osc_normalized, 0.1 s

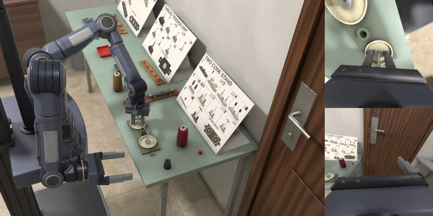R 226 -447 361, 99 -13 -11, -10 -97 24, 110. L 447 39 29, 0 1 -100, -84 55 0, 32. Base. Camera 15 -1174 1302, 31 67 -67, 92 -39 4

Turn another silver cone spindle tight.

[0.000, 0.000, 0.000, 0.000, 0.000, 0.000, -1.00, 0.000, 0.000, 0.000, -0.002, 0.005, 0.328, 0.42, 0.000, 0.000, 0.000]
